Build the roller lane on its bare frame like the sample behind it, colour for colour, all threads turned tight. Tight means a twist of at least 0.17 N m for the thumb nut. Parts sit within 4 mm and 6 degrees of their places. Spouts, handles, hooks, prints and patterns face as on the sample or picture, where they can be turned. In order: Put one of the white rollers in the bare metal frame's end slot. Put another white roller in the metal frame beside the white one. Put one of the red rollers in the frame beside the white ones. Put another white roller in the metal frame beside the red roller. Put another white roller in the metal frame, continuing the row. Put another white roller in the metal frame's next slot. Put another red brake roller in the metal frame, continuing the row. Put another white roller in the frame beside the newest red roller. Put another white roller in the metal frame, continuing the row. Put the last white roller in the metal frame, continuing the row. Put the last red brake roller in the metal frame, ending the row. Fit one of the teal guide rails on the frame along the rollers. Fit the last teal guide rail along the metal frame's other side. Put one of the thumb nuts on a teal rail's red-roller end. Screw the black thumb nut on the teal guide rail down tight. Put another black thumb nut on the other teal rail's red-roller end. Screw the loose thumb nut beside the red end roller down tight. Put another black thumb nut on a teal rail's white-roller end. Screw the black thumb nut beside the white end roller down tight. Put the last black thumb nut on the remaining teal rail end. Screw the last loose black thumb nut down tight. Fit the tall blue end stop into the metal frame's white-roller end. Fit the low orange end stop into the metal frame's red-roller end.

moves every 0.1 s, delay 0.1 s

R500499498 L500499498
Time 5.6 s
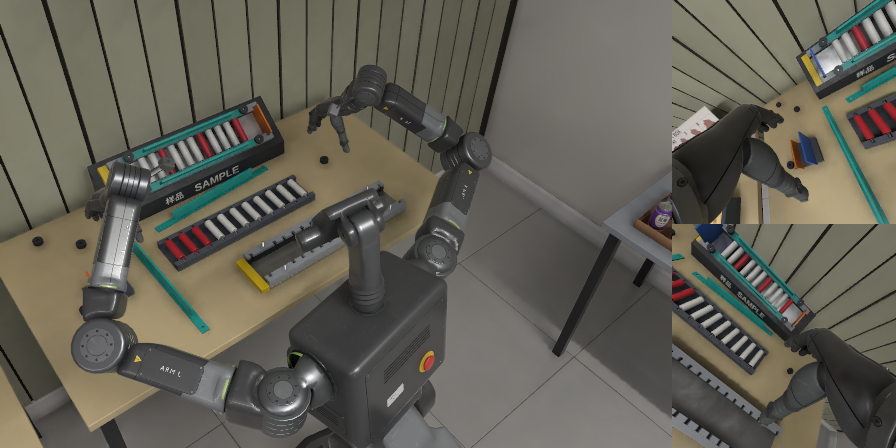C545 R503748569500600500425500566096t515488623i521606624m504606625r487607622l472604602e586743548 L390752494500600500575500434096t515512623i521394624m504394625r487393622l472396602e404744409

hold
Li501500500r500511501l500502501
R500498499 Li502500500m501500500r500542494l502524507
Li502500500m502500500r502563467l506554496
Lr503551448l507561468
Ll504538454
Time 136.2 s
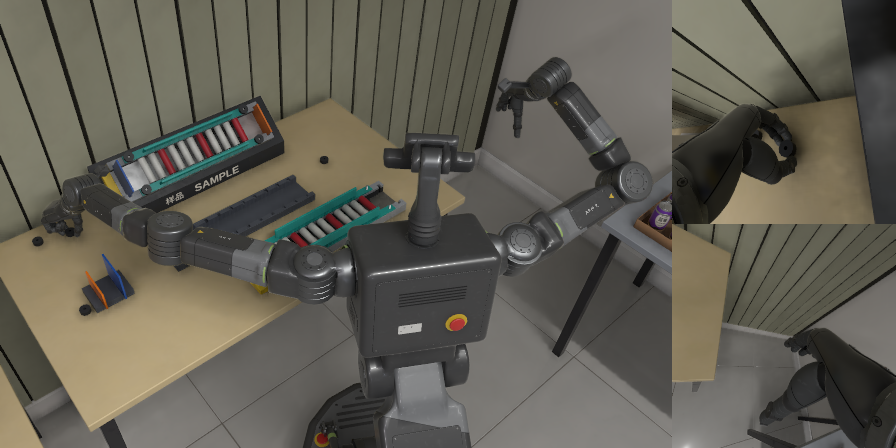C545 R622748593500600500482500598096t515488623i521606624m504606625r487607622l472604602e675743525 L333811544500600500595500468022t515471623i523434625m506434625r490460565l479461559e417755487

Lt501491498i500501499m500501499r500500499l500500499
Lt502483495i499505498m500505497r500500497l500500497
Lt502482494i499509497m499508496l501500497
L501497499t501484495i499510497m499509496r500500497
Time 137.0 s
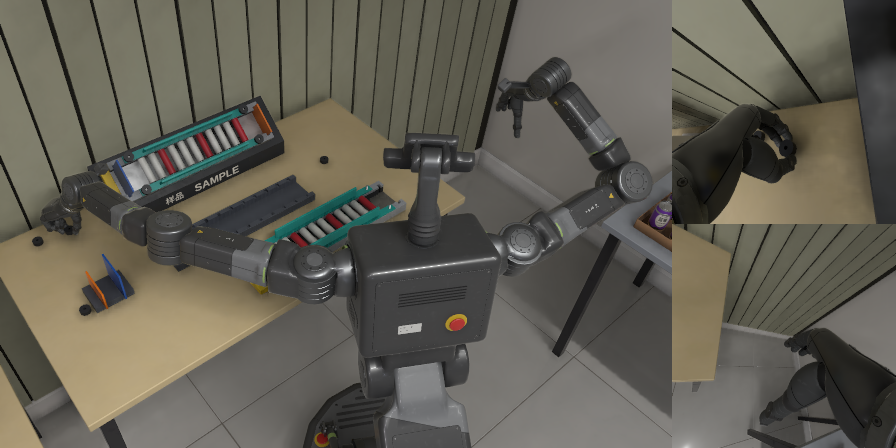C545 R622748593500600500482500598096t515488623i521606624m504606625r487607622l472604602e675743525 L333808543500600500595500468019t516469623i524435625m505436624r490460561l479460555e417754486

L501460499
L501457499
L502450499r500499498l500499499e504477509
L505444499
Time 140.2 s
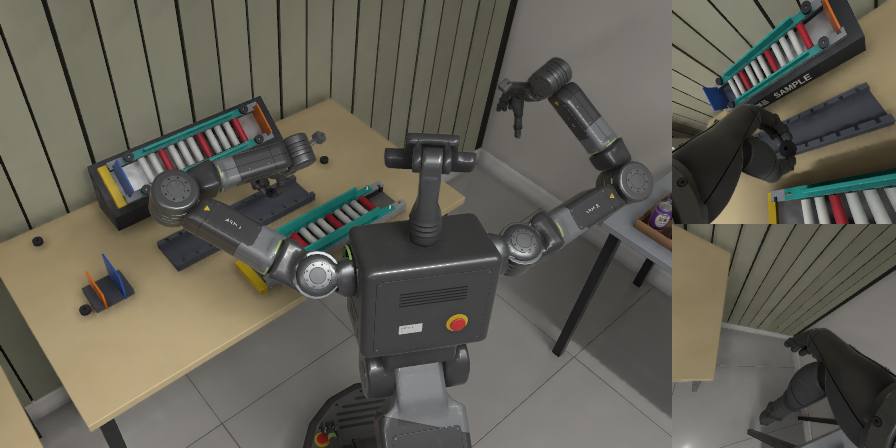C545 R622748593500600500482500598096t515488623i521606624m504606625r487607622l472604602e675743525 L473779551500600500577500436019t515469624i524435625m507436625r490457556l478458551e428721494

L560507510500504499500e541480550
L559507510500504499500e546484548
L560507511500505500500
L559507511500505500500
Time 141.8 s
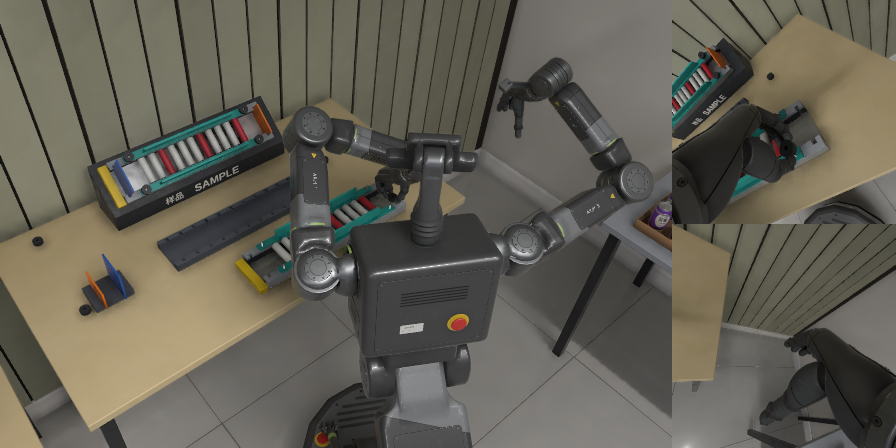C545 R622748593500600500482500598096t515488623i521606624m504606625r487607622l472604602e675743526 L548796567500600499563499422019t515469624i524435625m507436625r490457556l478458551e489721538

hold
hold
hold
hold
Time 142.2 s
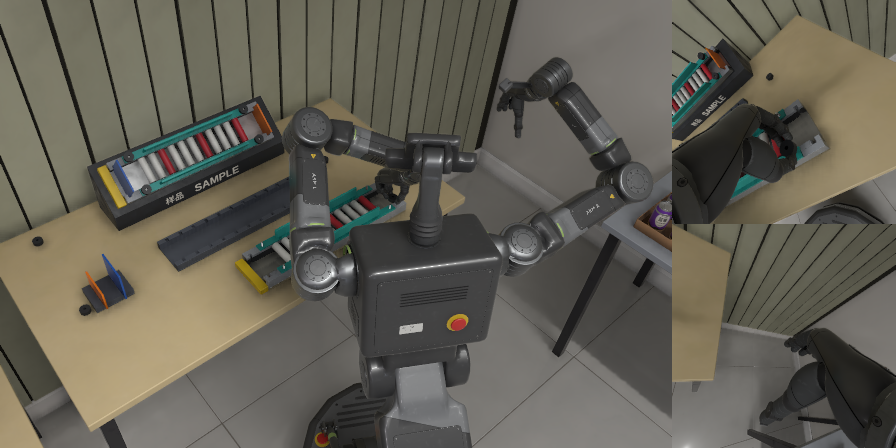C545 R622748593500600500482500598096t515488623i521606624m504606625r487607622l472604602e675744526 L548796567500600500562500422019t517469624i524435626m507436625r490457556l478458551e489722538

hold
L498499499
hold
L498499499
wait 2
L497502497
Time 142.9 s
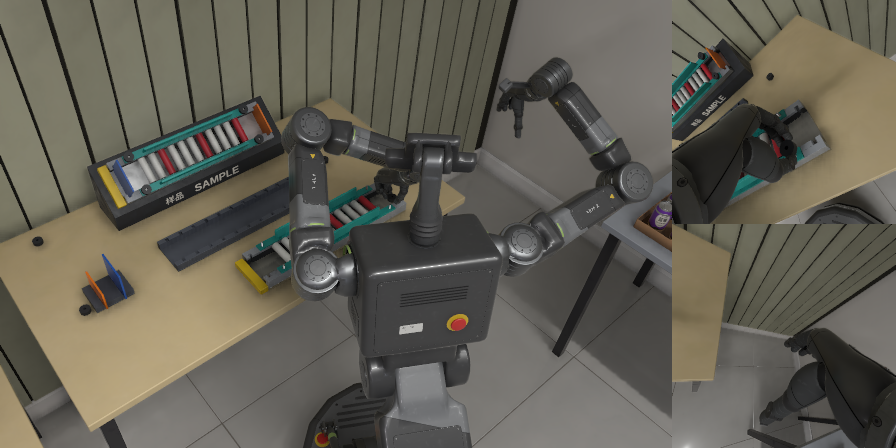C545 R622748593500600500482500598096t515488623i521606624m504606625r487607622l472604602e675744526 L547796567500600500562500422019t517469624i524435626m507436625r490457556l478458551e489722538

L496505495
L495507494
L497508495t500482493m499507497
L498508497
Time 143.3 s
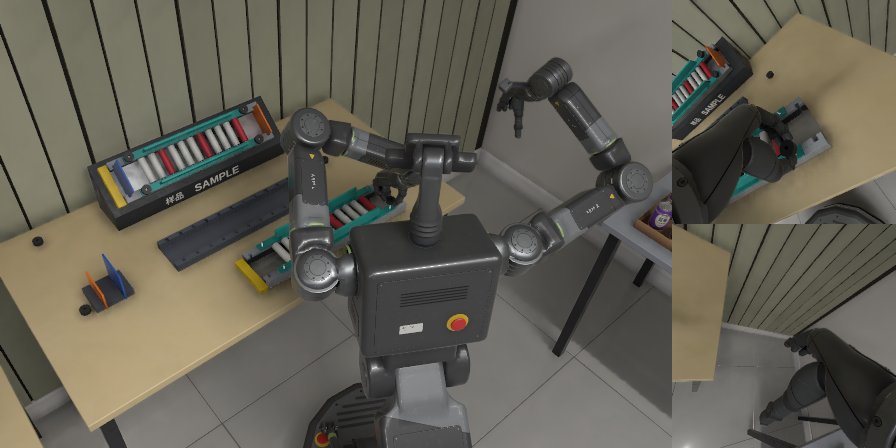C545 R622748593500600500482500598096t515488623i521606624m504606625r487607622l472604602e675744526 L546798566500600500562500422019t517469624i524435626m507436625r490457556l478458551e488722538

L499507499t500486496i498508498m500505498
L499504499t500496499i499503499m500502499
Lt500501500i500499500m501499500
Lt500501500m500498500
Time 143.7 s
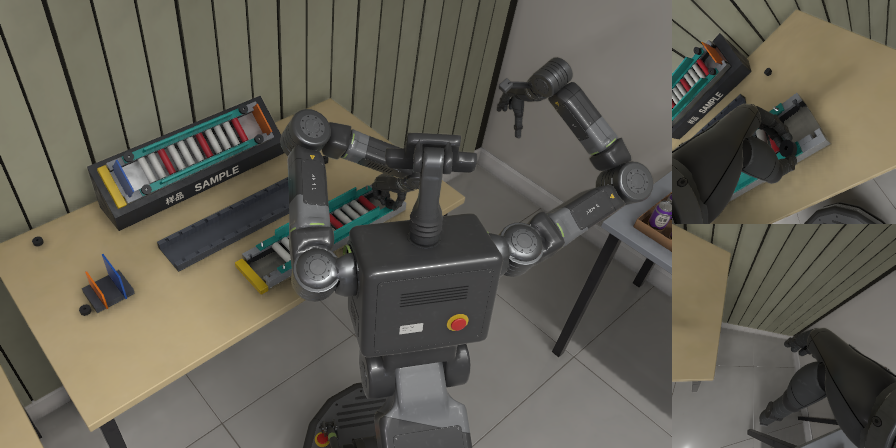C545 R622748593500600500482500598096t515488623i521606624m504606625r487607622l472604602e675744526 L546800565500600500562500422020t516470624i523435626m506436624r490457556l478458551e488724538

Lt500501500i500498500m500498500
Lt500502500i500497500m500497500
L499500499t500504500i500495500m500496500r500501501l500501501
Lt499505501i500497500m500496501r500501502
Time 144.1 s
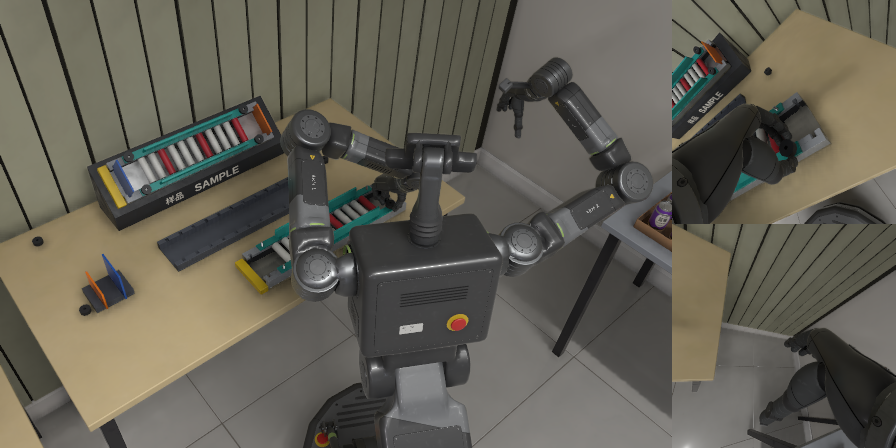C545 R622748593500600500482500598096t515488623i521606624m504606625r487607622l472604602e675744526 L546801565500600500562500422025t516472624i524431626m507433624r490457556l478458551e488724539

Lr500502506l501502505
Lr500501504l501501504
L500499500t499500500i500501500
L504499504r500502503l501501503e505509504
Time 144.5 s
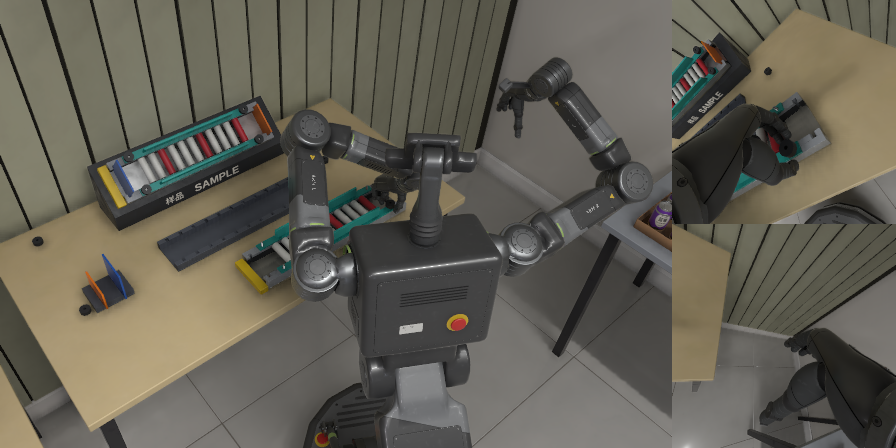C545 R622748593500600500482500598096t515488623i521606624m504606625r487607622l472604602e675744526 L546801565500600500562500422033t516477625i524429626m507430625r490459561l478460555e488724539

L507500510500499500500r500502503e506515507
L501500515r500501503l501501503e500514505
L493500515r500500502l500500502
L491499505
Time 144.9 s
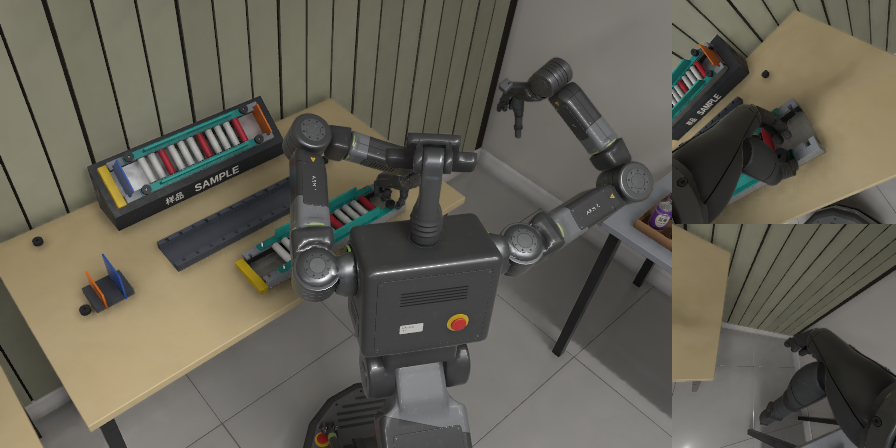C545 R622748593500600500482500598096t515488623i521606624m504606625r487607622l472604602e675743525 L547801570500600500563500422033t515477625i524430626m507430625r490461564l479462558e489728540

L493499493r500499501
L491499487t499494499r500499501
L487499488t497494499
L483499493t496493499
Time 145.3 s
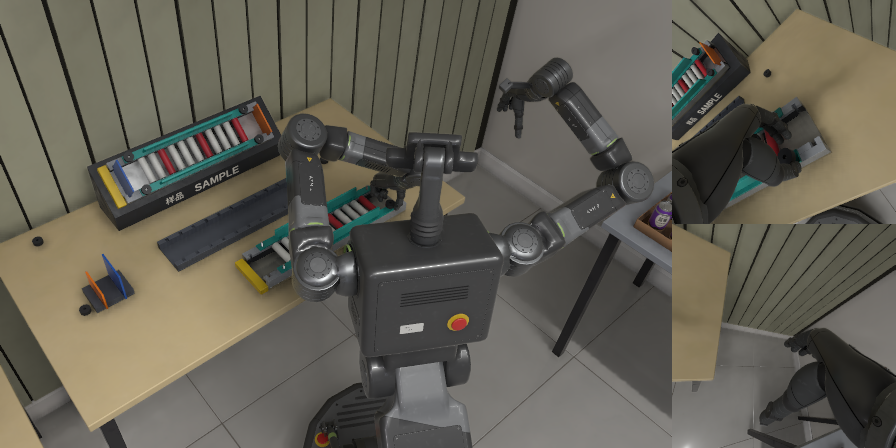C545 R623748593500600500482500598096t515488623i521606624m504606625r487607622l472604602e675743525 L544801567500600500563500422036t518481625i524430626m507430625r490460566l479461559e485728540

L484499495t496492499
L496499485t497491499
L508499475t499491499
L514499482t500498500
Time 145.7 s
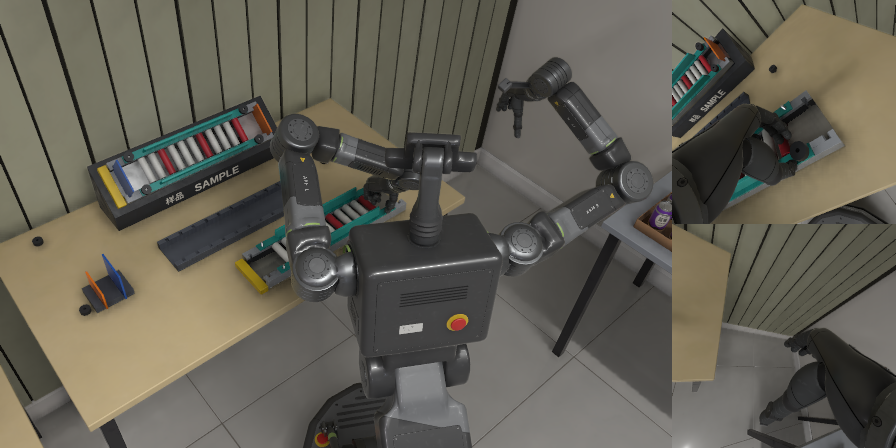C545 R622748593500600500482500598096t515488623i521606624m504606625r487607622l472604602e675743525 L541801564500600500563500422030t513475624i524430626m507430625r490460566l479461559e482728539

L512498499t501502500
L513499511t502504500
L517499514e514510505
L519499511e516514506
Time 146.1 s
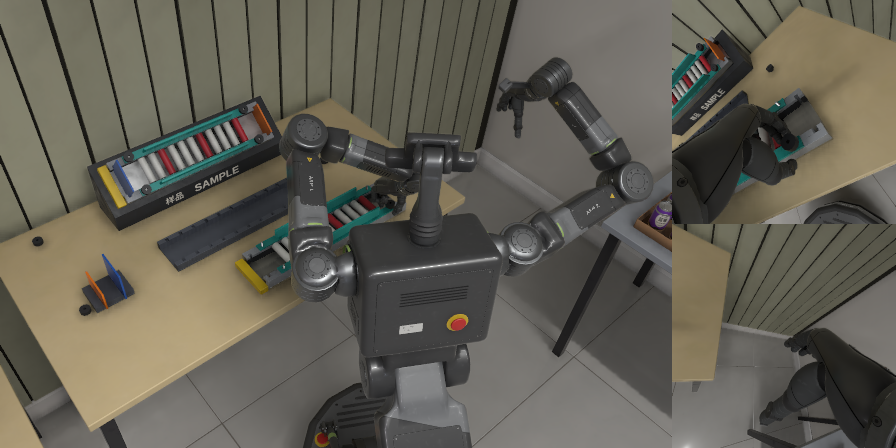C545 R622748593500600500482500598096t515488623i521606624m504606625r487607622l472604602e675743525 L547801564500600500563500423032t515476624i523427626m507430625r490460566l479461559e487728540

L515499508i500503499e513506503
L498499512i500501500m500504499e499500500
L481499517m500505499e485498498
L479499510i500499500
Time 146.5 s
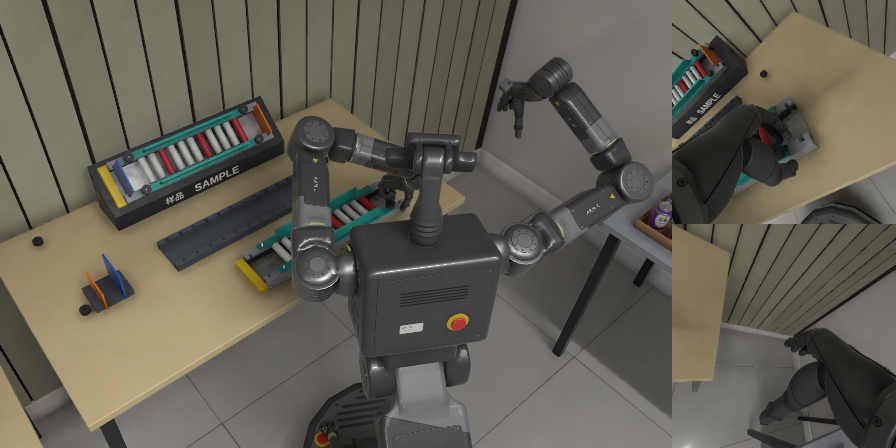C545 R623749593500600500482500598096t515488623i521606624m504606625r487607622l472604602e675744526 L548801570500600500563500422032t515477624i524430626m506430625r490460566l479461559e489731541

L487498497m500501500
L490499488t498497500m500499500
L487499487t495496500m500499500
L483499491
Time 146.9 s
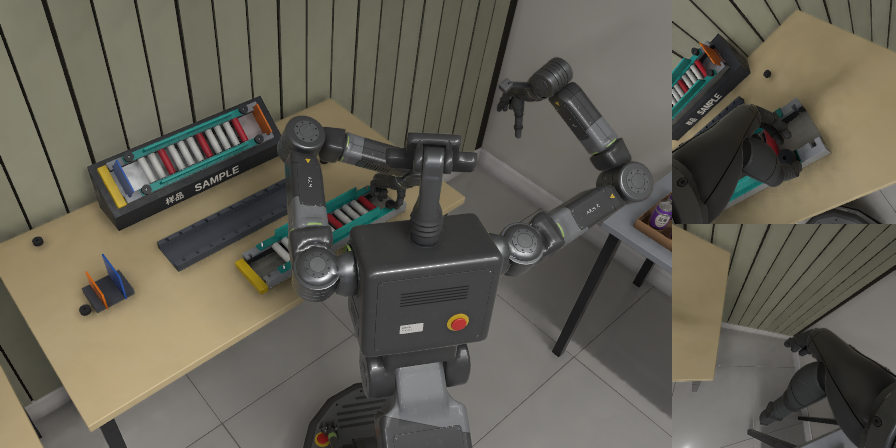C545 R623748593500600500482500598096t515488623i521606624m504606625r487607622l472604602e675744525 L545801568501600500563500422036t519481625i524430625m506430625r490460566l479461559e486730541

L484500494t494492499
L496500486
L509499475t498492499
L515499482t501499500
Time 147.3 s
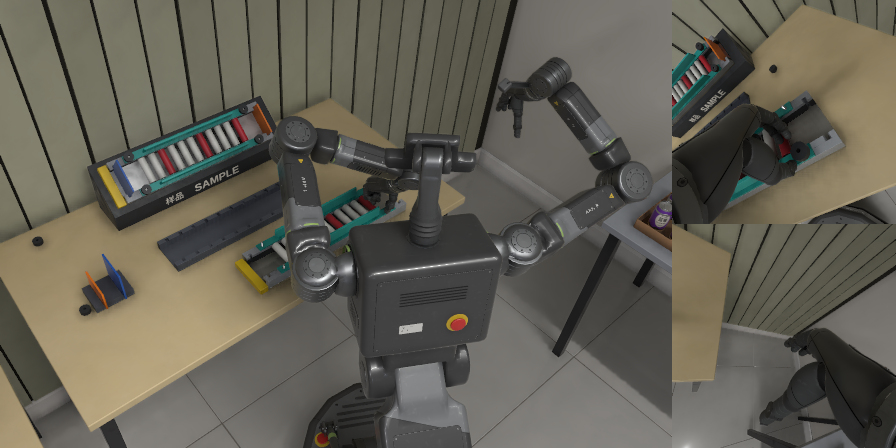C545 R622748593500600500482500598096t515488623i521606624m504606625r487607622l472604602e675743526 L541801564500600500563500422030t513475624i524430625m506430625r490460566l479461559e481730540

L512499499t502502500
L513499512
L517499514e513514506
L519499511t501501500i501504500e515515506
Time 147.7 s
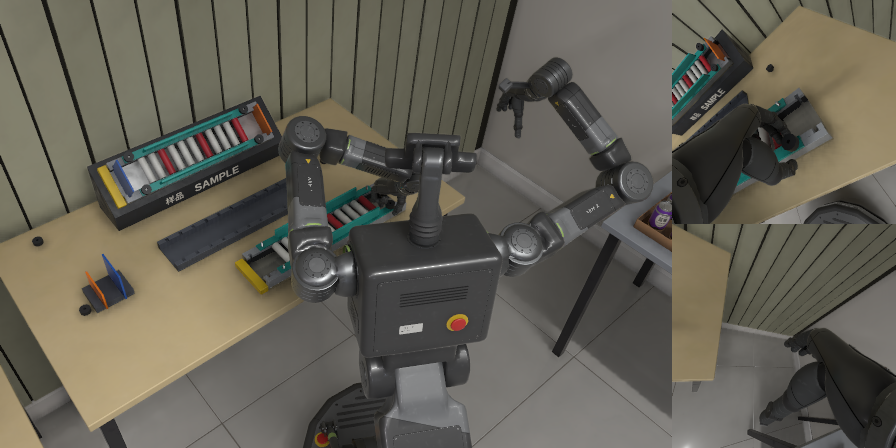C545 R622748593500600500482500598096t515488623i521606624m504606625r487607622l472604602e675744526 L547801564500600500563500423033t514476624i523427626m506429625r490460566l479461559e486730541

L515500508
L498499513i500501500m500504499
L481500517m500505499
L478499510
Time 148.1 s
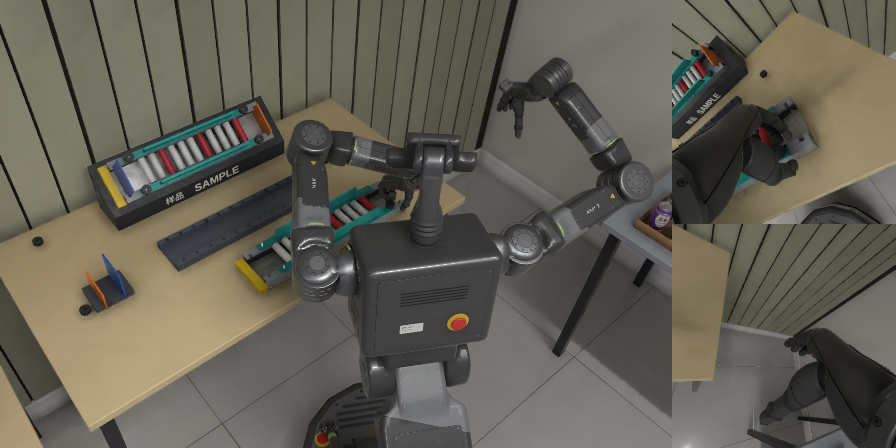C545 R623748593500600500482500598096t515488623i521606624m504606625r487607622l472604602e675743525 L550801569500600500563500422032t515476624i524430625m506429625r490460566l479461559e490734542

L487499496m500501500
L491499488m500499500
L487499488t495496499
L483499492t494495499
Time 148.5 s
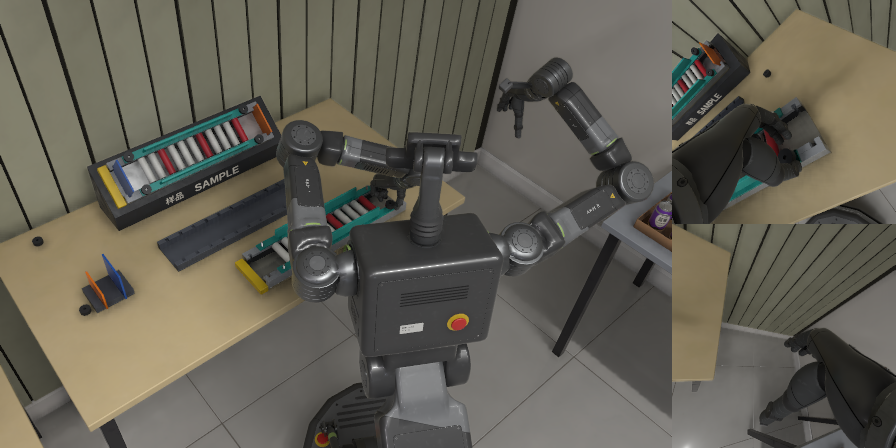C545 R623748593500600500482500598096t515488623i521606624m504606625r487607622l472604602e675743525 L545801568501600500563500422035t519481625i524430625m506430625r490460566l479461559e485734542

L484499495t494493499
L495499486t496492499e500497499
L509499475t499493499e513495501
L515499481t501498500
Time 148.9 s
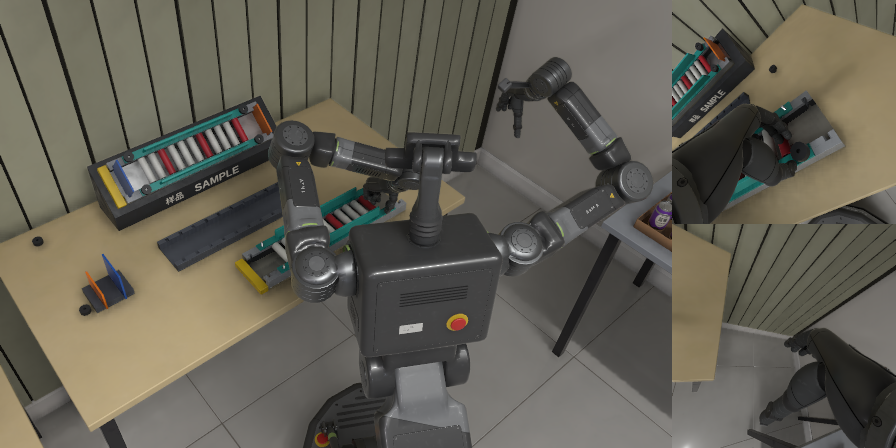C545 R622748593500600500482500598096t515488623i521606624m504606625r487607622l472604602e675743525 L541801564500600500563500423030t512475624i524430625m506429625r490460566l479461559e480734541

L513499498t502502500
L513499512t502503501
L517499515
L519499511
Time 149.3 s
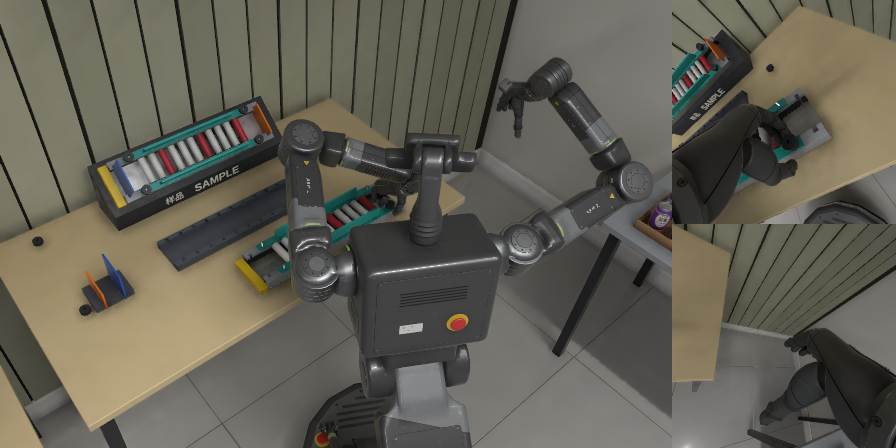C545 R622748593500600500482500598096t515488623i521606624m504606625r487607622l472604602e675743525 L547801564500600500564500423033t514476624i524427626m506430625r490460566l479461559e486733542

L515499508i500503499
L498499512i500501500
L481499519m500506499
L479499516i500499501
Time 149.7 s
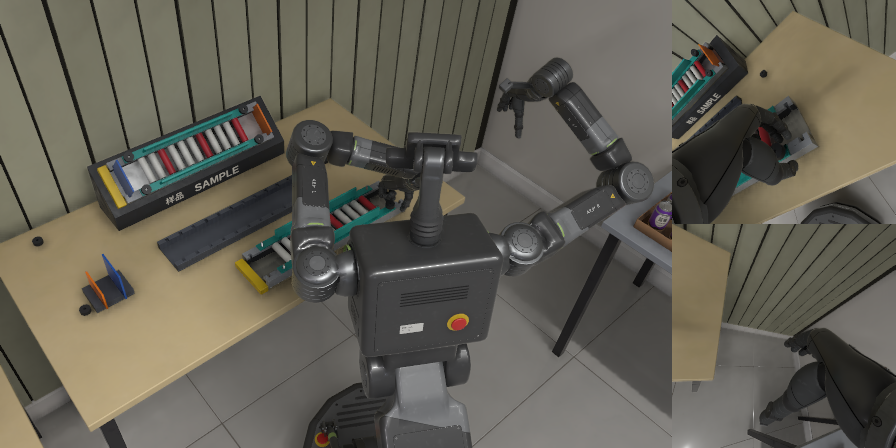C545 R623748593500600500482500598096t515488623i521606624m504606625r487607622l472604602e675743525 L550801569500600500563500422033t515477625i524430625m506429625r490460566l479461559e490734542

L489499507i500499500m500501500
Lm500499500
Lt497495499
Lt497494499
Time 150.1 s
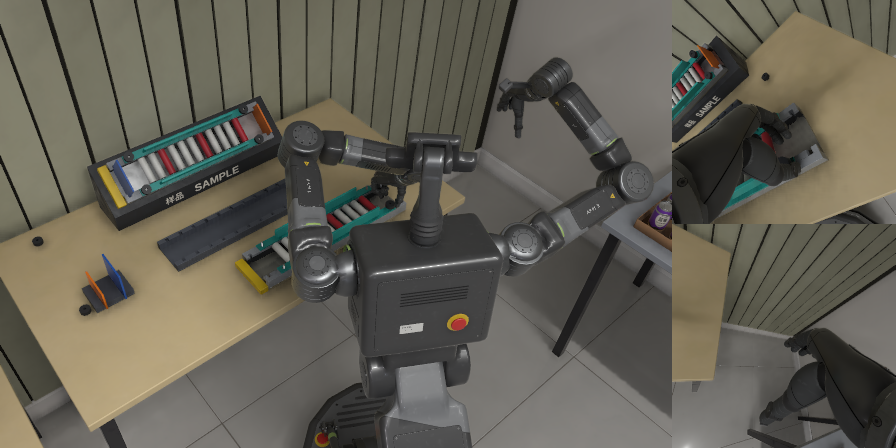C545 R622748593500600500482500598096t515488623i521606624m504606625r487607622l472604602e675743525 L546801572500600500563500422036t517481625i524430625m506430625r490460566l479461559e485735542

L497499496t497494498
L497499491t496493498
L494499487
L489499485t494494499
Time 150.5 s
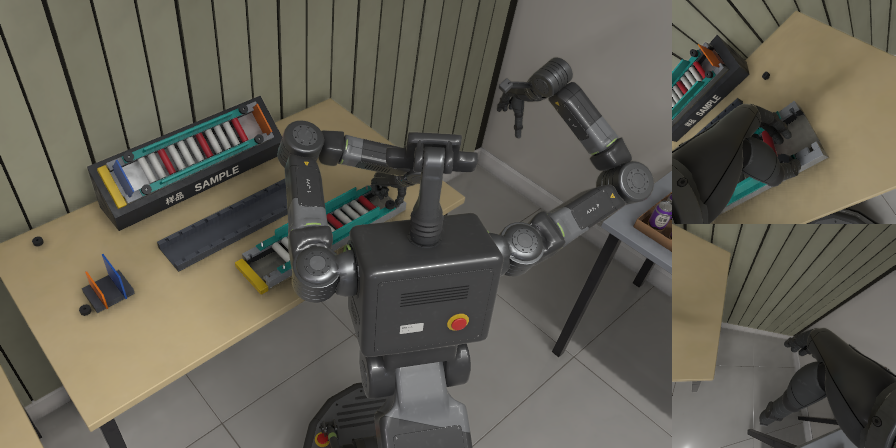C545 R622748593500600500482500598096t515488623i521606624m504606625r487607622l472604602e675743525 L546801570501600500563500422033t519477624i524429625m506430625r490460566l479461559e485735542

L484499488t492495499
L481499494t492492499e486494496
L489499492t495492499e494496498
L503498479e507496500
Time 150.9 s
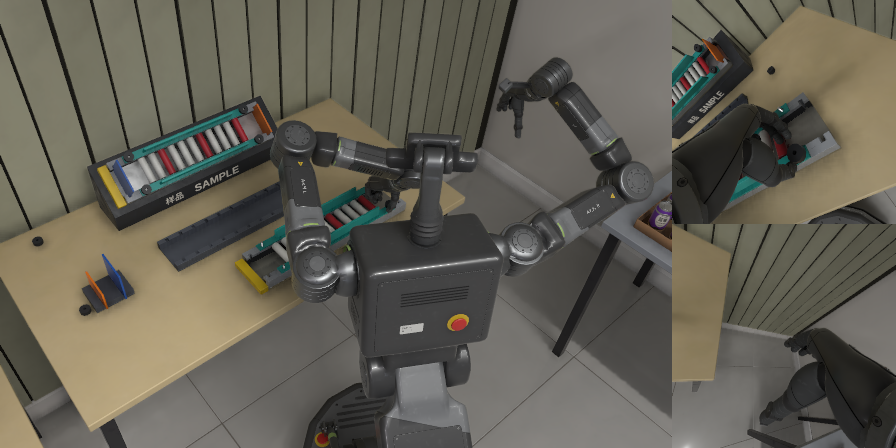C545 R622748593500600500482500598096t515488623i521606624m504606625r487607622l472604602e675743526 L540801566500600500563500423029t511474624i524429625m506430625r490460566l479461559e480733541

L513499476t502500500
L514498490t504504501
L512500506
L515500514i500503500
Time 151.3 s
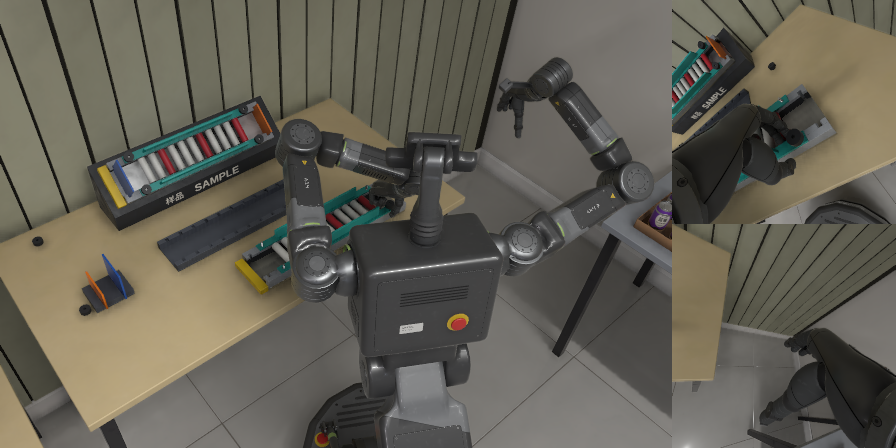C545 R622748593500600500482500598096t515488623i521606624m504606625r487607622l472604602e675743525 L545801562500600500564500423033t514475624i523425626m506430625r490460566l479461559e485733541

L519500514t501502500i500506499
L519499509i500506499e516513505
L508499509i500503500e504514504
L488499516i500499500m500506499e488504500
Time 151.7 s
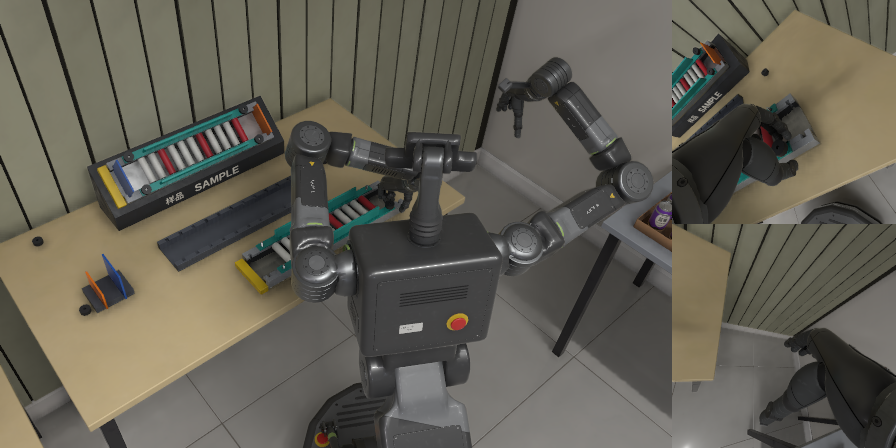C545 R622749593500600500482500598096t515488623i521606624m504606625r487607622l472604602e675743525 L551801566500600500563500423034t515477624i523431625m506424626r490460566l479461559e490735543

L478499515m500507499
L482498503m500502500
L490499490m500499500
L490499487t497497499
